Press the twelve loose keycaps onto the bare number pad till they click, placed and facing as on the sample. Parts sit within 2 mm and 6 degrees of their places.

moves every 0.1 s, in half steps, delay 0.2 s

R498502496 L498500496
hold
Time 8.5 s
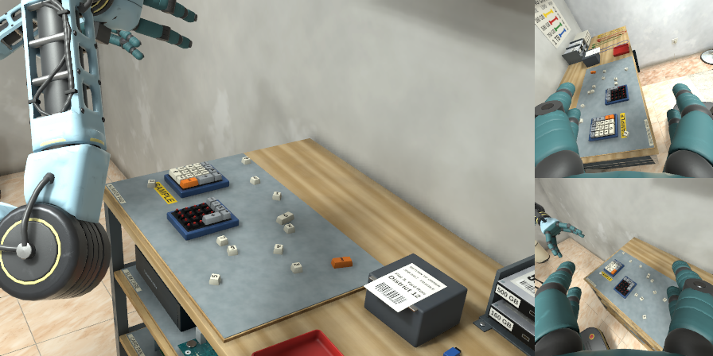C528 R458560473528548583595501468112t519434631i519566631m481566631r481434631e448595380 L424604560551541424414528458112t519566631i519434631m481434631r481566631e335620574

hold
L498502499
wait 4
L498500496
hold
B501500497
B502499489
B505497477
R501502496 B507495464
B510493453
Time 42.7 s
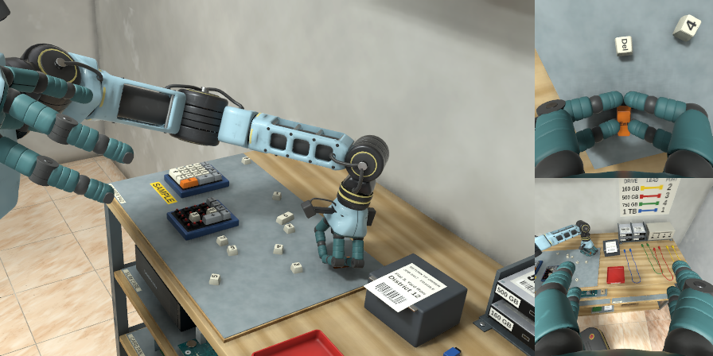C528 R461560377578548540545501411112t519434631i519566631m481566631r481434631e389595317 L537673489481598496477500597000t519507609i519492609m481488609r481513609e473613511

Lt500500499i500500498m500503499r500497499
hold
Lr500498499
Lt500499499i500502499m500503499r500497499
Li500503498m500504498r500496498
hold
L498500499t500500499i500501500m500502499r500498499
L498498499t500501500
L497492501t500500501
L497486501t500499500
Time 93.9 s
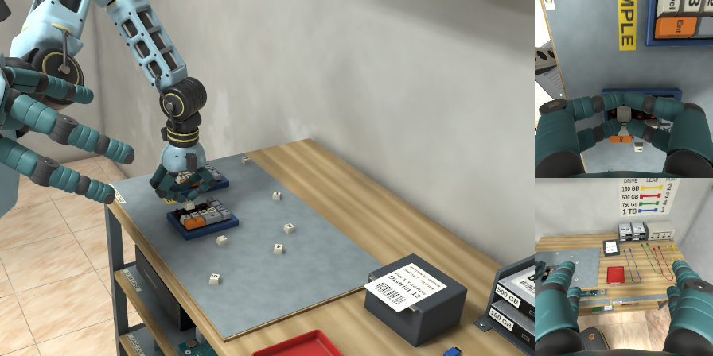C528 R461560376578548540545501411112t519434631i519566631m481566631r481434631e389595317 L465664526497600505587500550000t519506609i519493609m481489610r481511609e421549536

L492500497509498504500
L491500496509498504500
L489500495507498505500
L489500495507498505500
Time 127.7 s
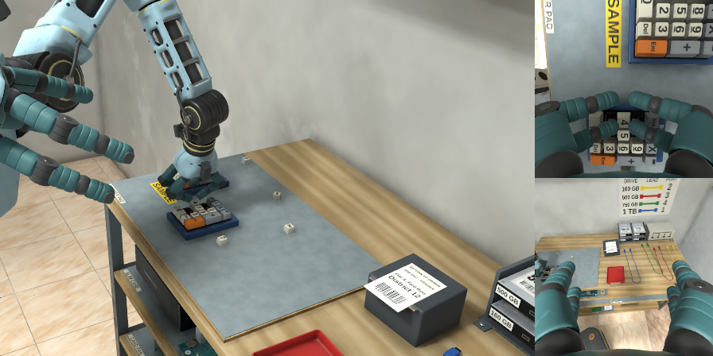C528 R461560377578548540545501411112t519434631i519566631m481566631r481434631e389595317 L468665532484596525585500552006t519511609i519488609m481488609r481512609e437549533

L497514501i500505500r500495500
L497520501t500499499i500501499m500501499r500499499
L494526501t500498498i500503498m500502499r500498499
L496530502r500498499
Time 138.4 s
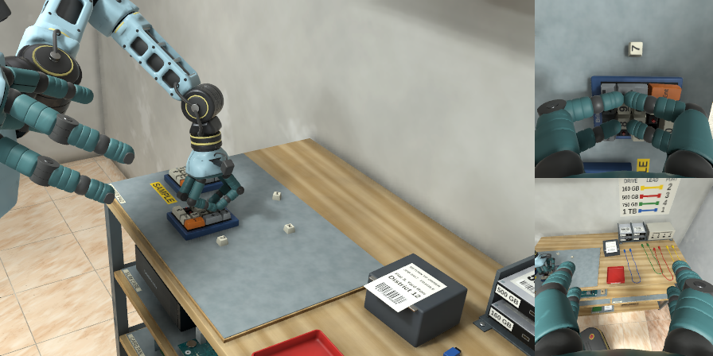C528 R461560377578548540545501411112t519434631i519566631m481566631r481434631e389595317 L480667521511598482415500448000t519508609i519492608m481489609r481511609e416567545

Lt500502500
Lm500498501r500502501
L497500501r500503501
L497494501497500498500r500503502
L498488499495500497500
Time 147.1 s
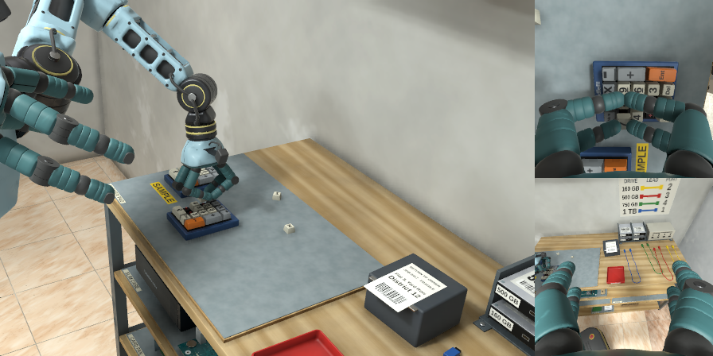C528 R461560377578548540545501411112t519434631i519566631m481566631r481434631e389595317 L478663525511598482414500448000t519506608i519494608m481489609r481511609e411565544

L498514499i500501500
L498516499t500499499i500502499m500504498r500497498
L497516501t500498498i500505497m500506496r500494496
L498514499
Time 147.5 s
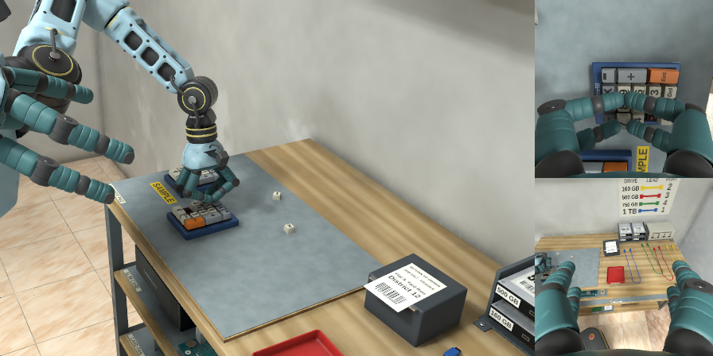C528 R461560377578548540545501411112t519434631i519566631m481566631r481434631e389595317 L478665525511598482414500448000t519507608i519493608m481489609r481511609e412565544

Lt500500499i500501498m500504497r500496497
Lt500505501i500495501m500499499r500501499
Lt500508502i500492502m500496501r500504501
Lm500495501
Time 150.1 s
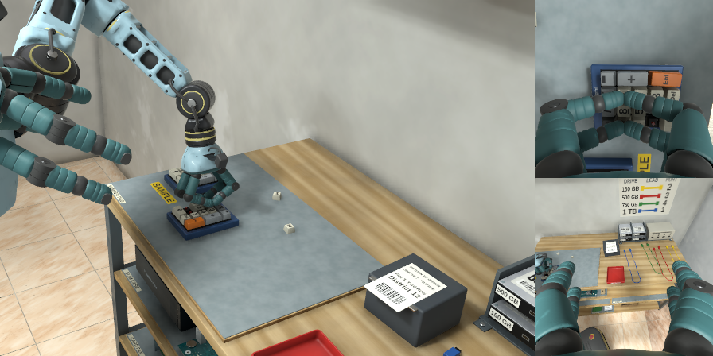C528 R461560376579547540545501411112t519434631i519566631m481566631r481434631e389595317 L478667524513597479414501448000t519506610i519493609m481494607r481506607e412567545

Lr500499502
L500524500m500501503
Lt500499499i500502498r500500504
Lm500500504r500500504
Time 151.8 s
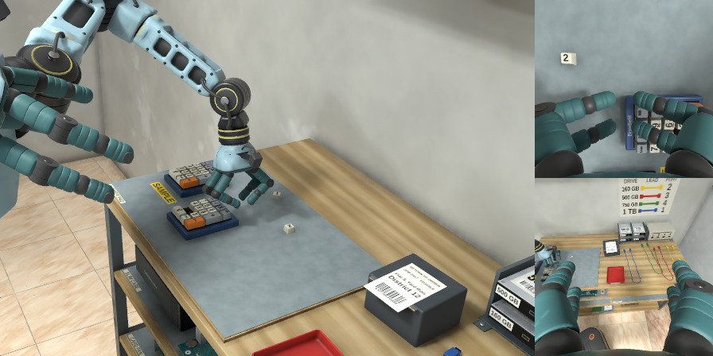C528 R462560377578548540545501411112t519434631i519566631m481566631r481434631e389595317 L497663519511597479413499451017t519517609i519484609m481483609r481517609e426572546

L592526471t500499500m500501500
L562524480i500501500
L531516490502500497500
hold
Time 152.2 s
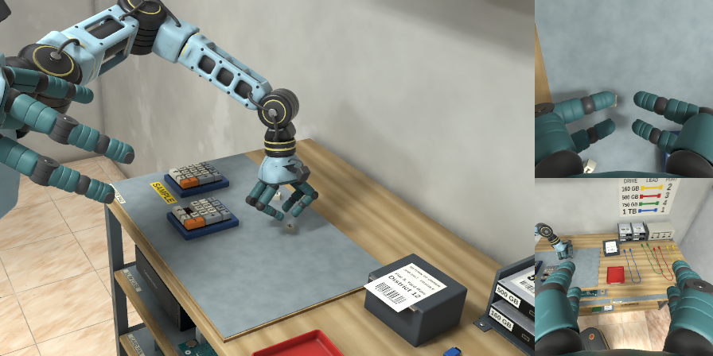C528 R462560376579548540545501411112t519434631i519566631m481566631r481434631e389595317 L517666513509598480412498453018t519517609i519483609m481483609r481517609e444582543

L500504500
hold
hold
L500510500
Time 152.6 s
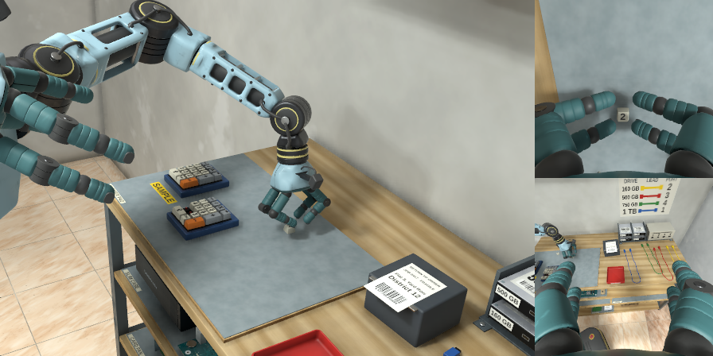C528 R461560377579548540545501411112t519434631i519566631m481566631r481434631e389595317 L521668512510598481412500453016t519516609i519484609m481484609r481516609e448584541

L499520502
L499526502
L497528501t500495500i500505500m500505500r500496500
hold
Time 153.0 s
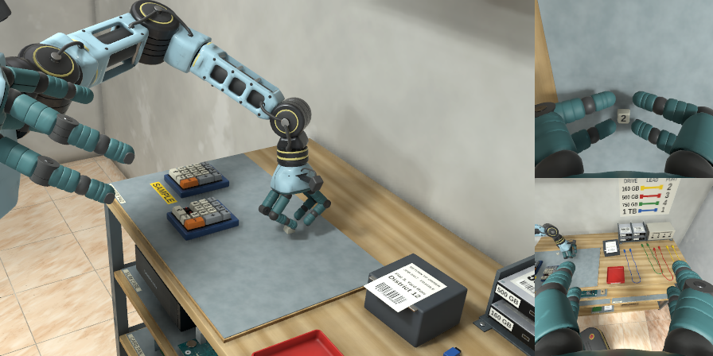C528 R461560377578548540545501411112t519434631i519566631m481566631r481434631e389595317 L521669512510598481412500453016t519516609i519484609m481484609r481516609e449584541

L497512501t500495500m500505500r500496500
Lt500495500i500505500m500505500r500496500
Lt500495500i500505500m500505500r500496500
Lt500495500m500499500r500501500
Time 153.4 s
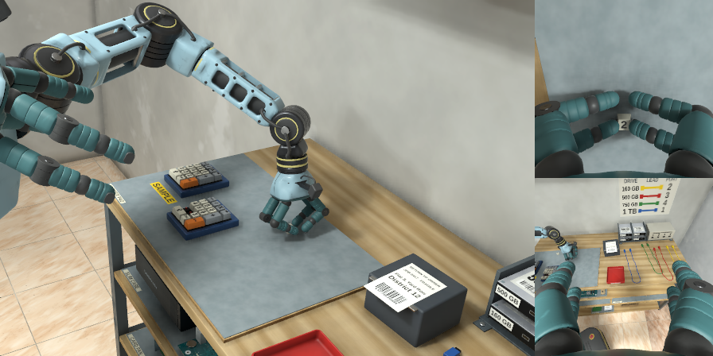C528 R462560377578548540545501411112t519434631i519566631m481566631r481434631e389595317 L521673512510598481412500453008t519512609i519488609m481488609r481513609e450585541

L498502499t500495500i500505500m500499500r500501500
Lt500500499i500500499m500502498r500499499
Lt500499498i500502498m500505497r500495498
Lt500500499i500501498m500504499r500496499
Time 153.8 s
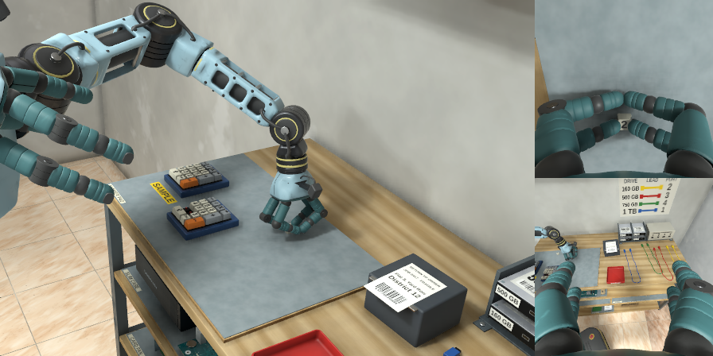C528 R461560376578548540545501411112t519434631i519566631m481566631r481434631e389595317 L521673512510598481412500453000t519506609i519492609m481488609r481513609e450585541

Lt500499499i500502498m500504498r500496498
Li500501499m500503499r500497499
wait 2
L497500501
L497498501
L498492499
L498486499
L496480499500496500500
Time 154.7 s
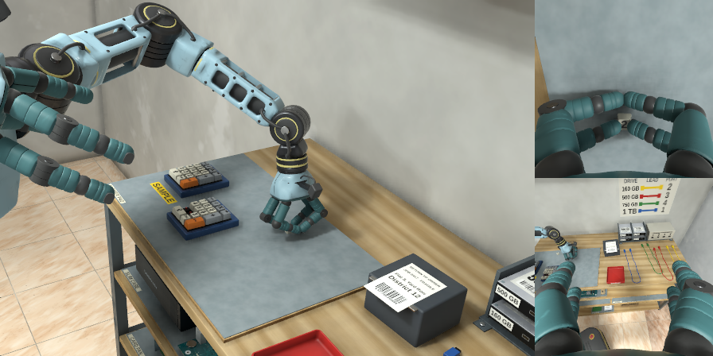C528 R461560377578548540545501411112t519434631i519566631m481566631r481434631e389595317 L521673512510598481412500453000t519506608i519493608m481490609r481512609e450585541

L490476500500492500500
L483478503500484500500
L478480504500478500500
L472482505500472500500
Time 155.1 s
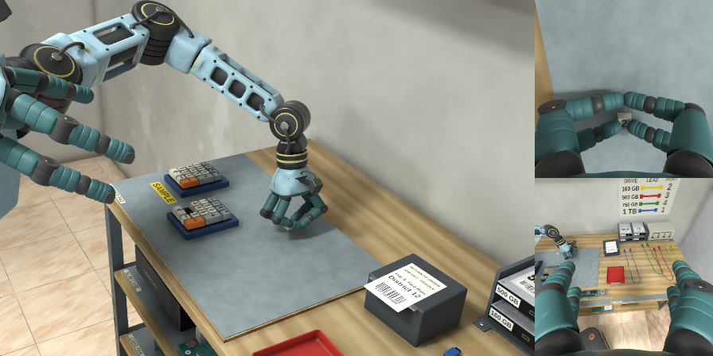C528 R462560377578548540545501411112t519434631i519566631m481566631r481434631e389595317 L521670512510598482413500452000t519506608i519493608m481490609r481511609e448584541

L468484505500468500500
L465484505500466500500e465482512
L465486505500466500500
L464484507500466500500
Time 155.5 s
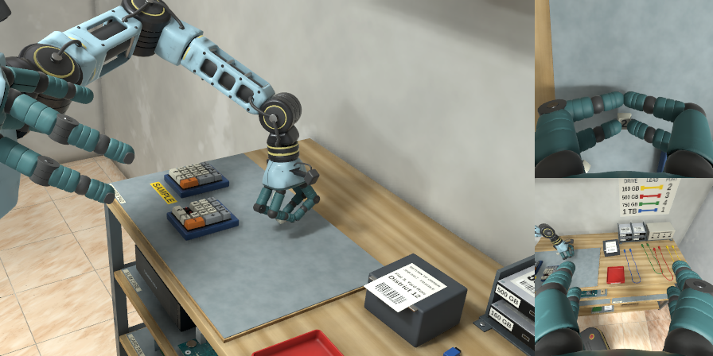C528 R461560377578548540545501411112t519434631i519566631m481566631r481434631e389595317 L517666513513598483421500439000t519506608i519493608m481490609r481511609e444580543

L464486507500464500500
L462488506500464500500
L464490507500464500500
L461494507499464502500
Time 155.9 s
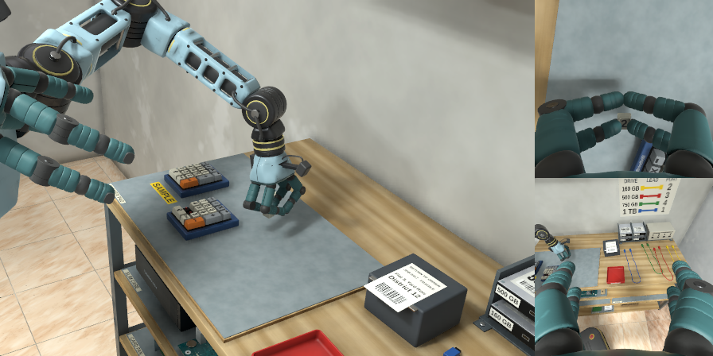C528 R461560377578548540545501411112t519434631i519566631m481566631r481434631e389595317 L512664515517598487435501424000t519506608i519493608m481490609r481511609e437577545

L463496508499464502500
L463500508500464500500
L463500508500464500500
L461500507500464500500
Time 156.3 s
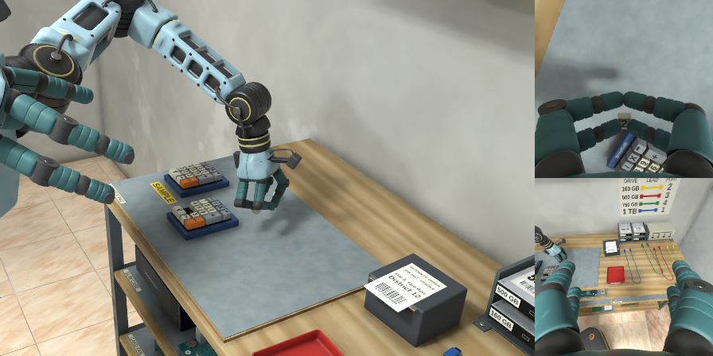C528 R461560377578548540545501411112t519434631i519566631m481566631r481434631e389595317 L506662516519598490453500412000t519506608i519493608m481490609r481511609e432573545

L461500507500464500500
L461502507500464500500
L460502509500464500500
L457502510499462502500e470486499
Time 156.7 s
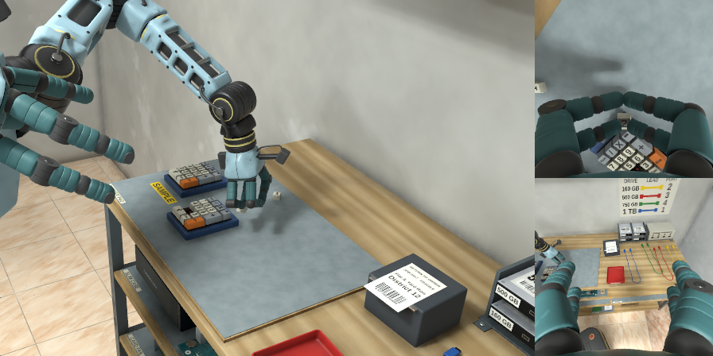C528 R461560377578548540545501411112t519434631i519566631m481566631r481434631e389595317 L500662517521598495473500404000t519506608i519493608m481490609r481511609e428569545

L457500510499462502500
L456500508500460500500
L453500509500460500500
L451502508500458500500
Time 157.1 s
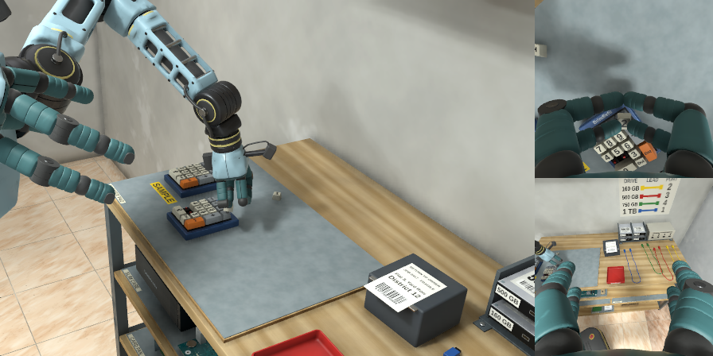C528 R461560377578548540545501411112t519434631i519566631m481566631r481434631e389595317 L493662519521598499495500400000t519506608i519493608m481490609r481511609e423566545

L450502509500456500500
L449502511500456500500
L449502511500456500500
L450504509499458502500
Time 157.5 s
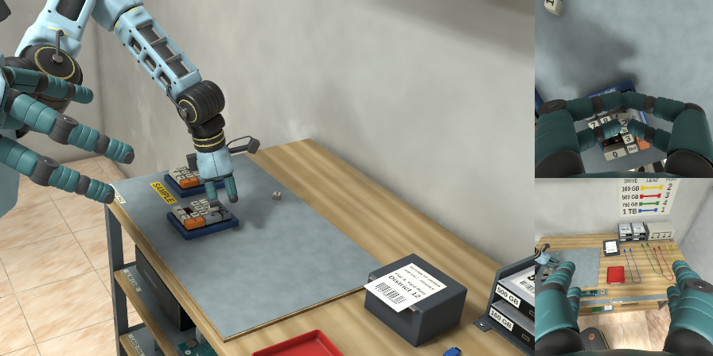C528 R461560377578548540545501411112t519434631i519566631m481566631r481434631e389595317 L485662521521598504520500402000t519506608i519493608m481490609r481511609e418563544

L454506507501462503500e473496496
L465508505502470501500
L476508503502480501500
L486506503500490500500
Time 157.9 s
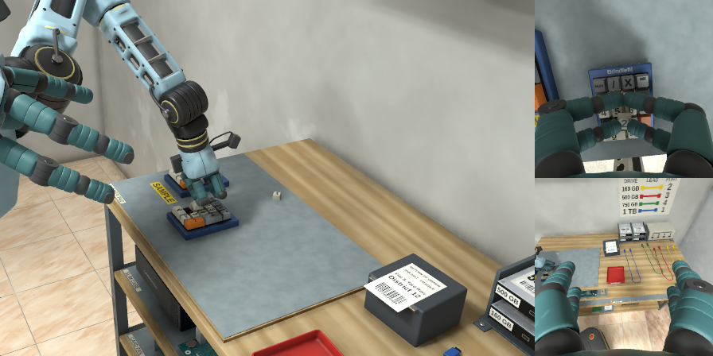C528 R461560376578548540545501411112t519434631i519566631m481566631r481434631e389595317 L477662523519598509544500410000t519506608i519493608m481490609r481511609e413560543

hold
hold
hold
L497506501500498500500
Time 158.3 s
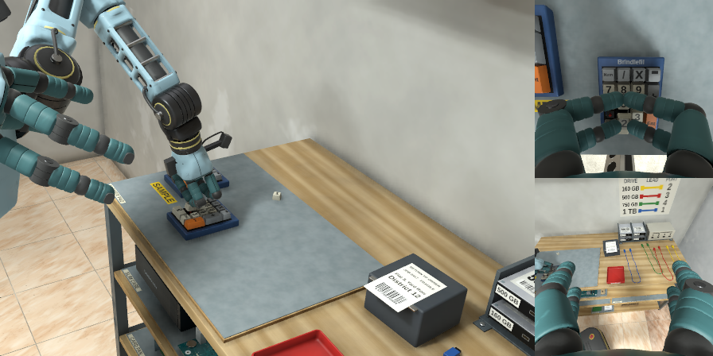C528 R461560376578548540545501411112t519434631i519566631m481566631r481434631e389595317 L474663523518598511551500414000t519506608i519493608m481490609r481511609e411561543

L496510502
L496516502
L497516501
L498516499
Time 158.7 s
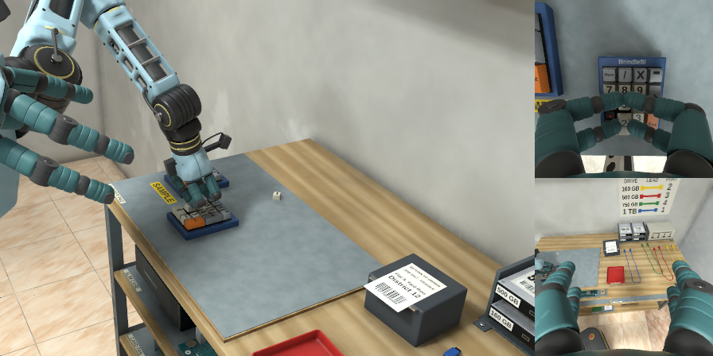C528 R461560376578548540545501411112t519434631i519566631m481566631r481434631e389595317 L474664524518598511552500415000t519506608i519493608m481490609r481511609e412561543

L498514499t500500499
Lt500502500i500499500m500501499r500499499
Lt500505501i500496501m500498500r500501500
Lt500507501i500493501m500496500r500503500
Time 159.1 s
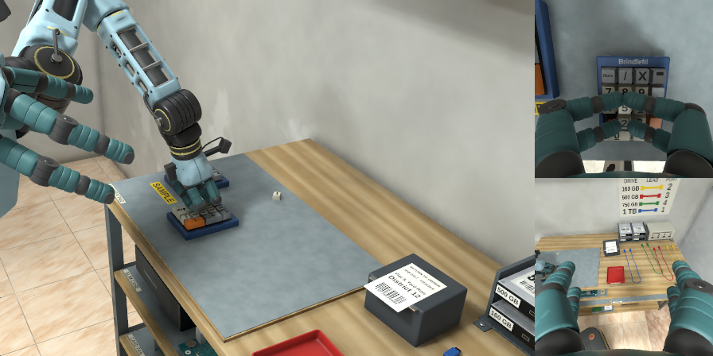C528 R461560377578548540545501411112t519434631i519566631m481566631r481434631e389595317 L474667524518598511552500415000t519507608i519493608m481490609r481511609e413562543

Lt500506501
hold
hold
hold
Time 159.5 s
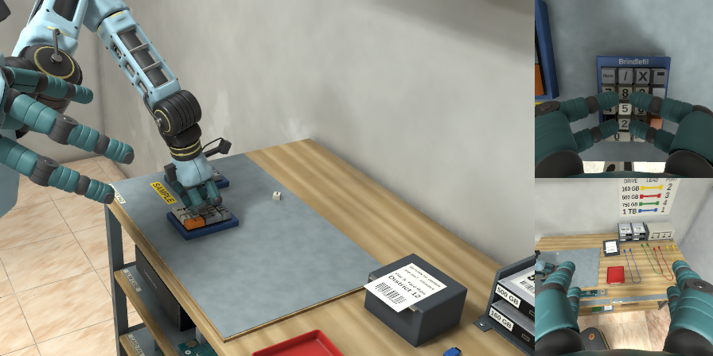C528 R461560377578548540545501411112t519434631i519566631m481566631r481434631e389595317 L474667524518598511552500415011t519513609i519487609m481487609r481513609e414562544

Lr500501501
L498494499502500497500
L498488499505500493500r500502501
hold
L497494501r500501500
Lr500499500
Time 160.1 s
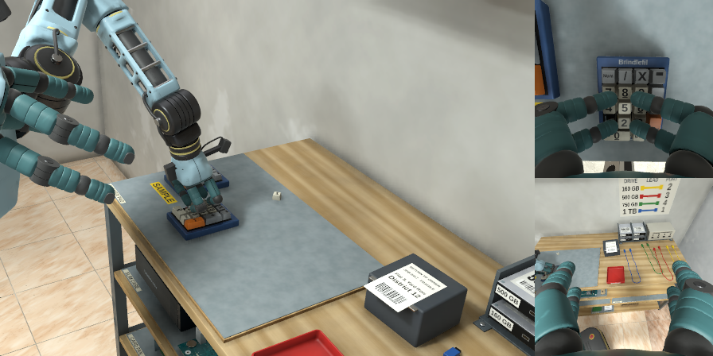C528 R462560377578548540545501411112t519434631i519566631m481566631r481434631e389595317 L474666524519597512552500415012t519514609i519486609m481486609r481514609e413562543

hold
hold
L498502499501500498500t500495500i500505500m500505500r500495500
L498502499502500497500r500495500
L500502500503500495500t500495500i500505500m500505500r500495500
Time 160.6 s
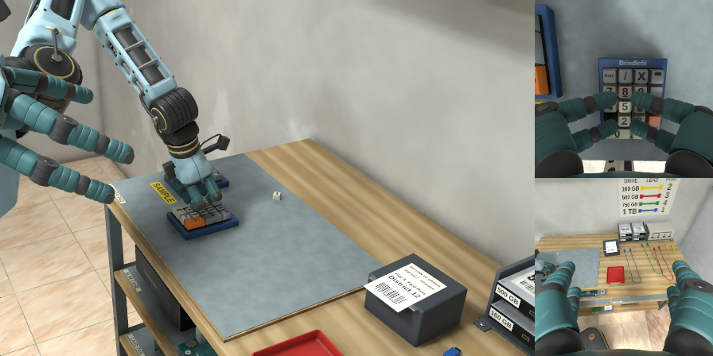C528 R461560377578548540545501411112t519434631i519566631m481566631r481434631e389595317 L474665524521597513552500415012t519514609i519486609m481486609r481514609e412562543

L500502500503500495500t500495500i500505500m500505500r500495500
L500506500t500495500i500505500m500505500r500495500
L500514500i500505500m500505500r500495500
L500522500t500498499i500502499m500502499r500497499
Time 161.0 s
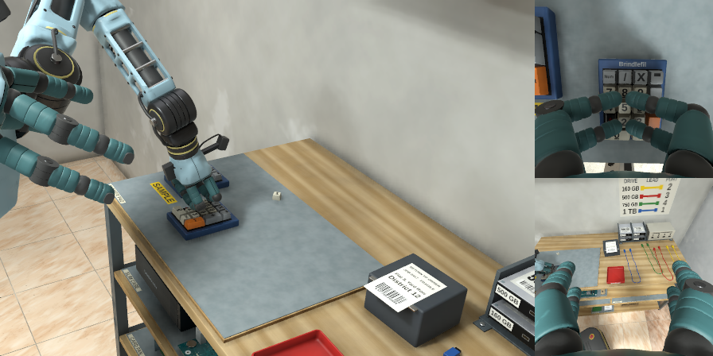C528 R461560376578548540545501411112t519434631i519566631m481566631r481434631e389595317 L474665524523596515552501415002t519508609i519491609m481491609r481509609e412562543

L500526500501500498500t500498498i500503498m500503498r500497498
L501528503
L499528504i500503498
L499526504m500502501
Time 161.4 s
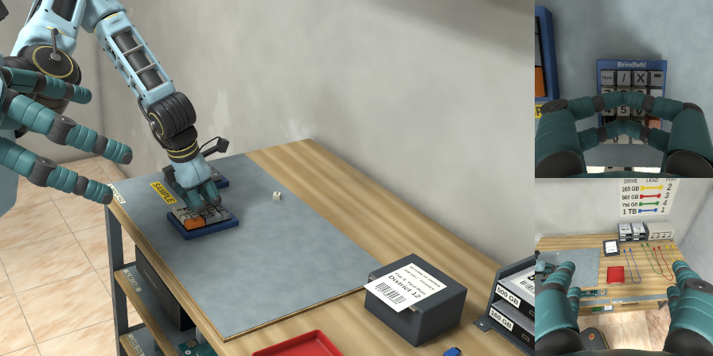C528 R461560376579547540545501411112t519434631i519566631m481566631r481434631e389595317 L475667524523596515552501415000t519506609i519493610m481494608r481506608e413563544

Lm500501502r500499502
Lm500501503
L499522504m500501504
Lt500499499i500502498m500500504r500500504
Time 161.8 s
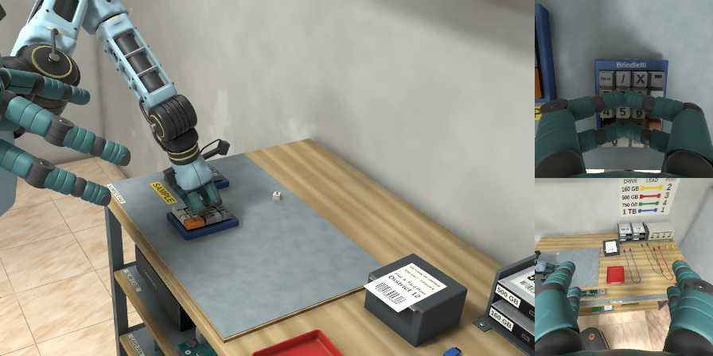C528 R461561376579547540545501411112t519434631i519566631m481566631r481434631e389595317 L475668524523596515552501415000t519506609i519493609m481494604r481506604e414564544

hold
L499512504
L499502504r500501505
L499484504m500499505
L504470508501496496500t500499499m500499504
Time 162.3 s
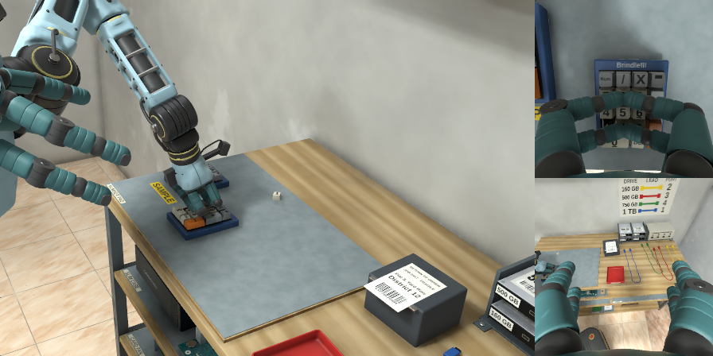C528 R461561376579547540545501411112t519434631i519566631m481566631r481434631e389595317 L475668524523596515552501415000t519506609i519493609m481494603r481506603e415564544

L526470522499484497500t500502499i500499499m500496502r500504502
L549480541500470500500t500508500i500493500m500492501r500508501e515512506
L581494562499454502500t500511500i500490500m500490501r500511501e549530514
L604500578499442502500e569546516
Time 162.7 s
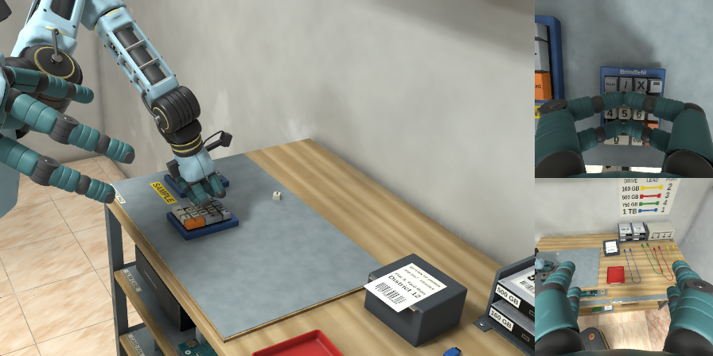C528 R461560377578548540545501411112t519434631i519566631m481566631r481434631e389595317 L477663526523596516556500417000t519507609i519493609m481492608r481508608e412562543

L617502587496434502500r500505500e581550512
L619504588496432502500t500501500r500501500e590556506
L616512586497432501500e596558498
L607522580497436501500m500501500
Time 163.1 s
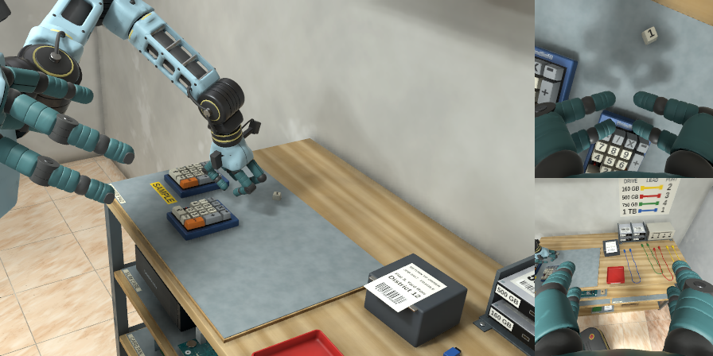C528 R461560376578548540545501411112t519434631i519566631m481566631r481434631e389595317 L492663537516597520577501437017t519517609i519484609m481483609r481518609e422568546

L585526563500448500500r500499500
L558524542501464498500
L529516522t500499500i500501500m500501500r500499500
L510508510502492497500
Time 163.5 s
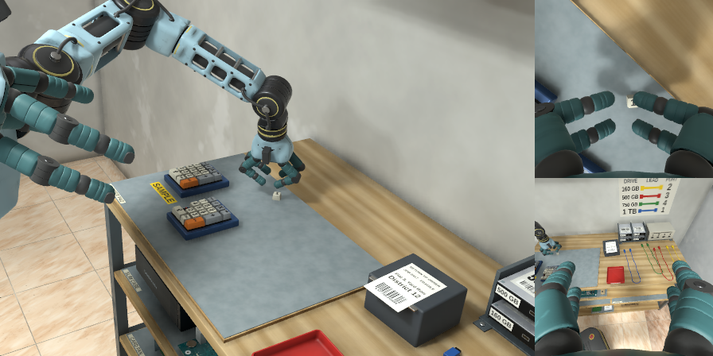C528 R462560377579548540545501411112t519434631i519566631m481566631r481434631e389595317 L512667552505598521596501472017t519517609i519483609m481483609r481517609e439578545

hold
hold
hold
L499510502
